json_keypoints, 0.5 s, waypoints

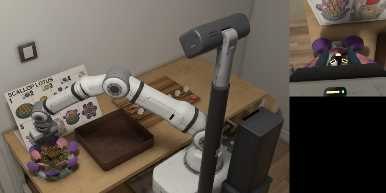R 610 445 87, 20 -2 -98, -2 -100 1, 52. Base. Camera -575 844 1205, 62 -52 -59, -64 -77 0
{"arm": {"points": [585.7, 446.5, 205.0, 610.3, 480.5, 86.9, 609.2, 408.7, 87.9]}, "base": [0.0, 0.0, 0.000]}

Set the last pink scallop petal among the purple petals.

{"arm": {"points": [586.0, 446.2, 208.9, 610.7, 487.6, 90.7, 609.4, 400.9, 91.9]}, "base": [-0.2, 0.0, 0.000]}
